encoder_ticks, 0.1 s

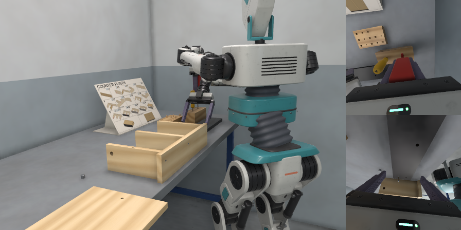R joints 69 -5 -81 72 -76 74 -64, 316 208 68, -47 47 -75, -71 -70 1, 124. L joints 98 3 -94 40 -82 95 -98, 605 69 169, -1 0 -100, 70 -72 0, 42. Torso joints 312. Base. Camera -1020 762 420, 93 -30 -21, -31 -95 -3
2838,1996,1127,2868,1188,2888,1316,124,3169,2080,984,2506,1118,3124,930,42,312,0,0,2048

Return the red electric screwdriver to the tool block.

2837,1996,1127,2869,1187,2888,1317,124,3169,2082,984,2510,1118,3123,932,32,313,0,0,2048
